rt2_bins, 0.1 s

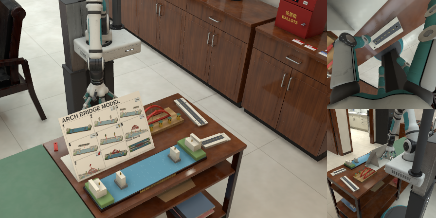R 388 -187 148, 0 0 -100, -100 2 0, 88, tips 0 -52 147, 113 -36 129, 30 42 147, -30 42 147, -113 -37 129. Base. Camera 1850 -913 1310, -64 50 -58, 59 81 5

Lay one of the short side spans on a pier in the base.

0 127 126 110 128 128 128 114 128 128 128 128 128 128 128 128 128 128 128 128 128 128 128 128 128 128
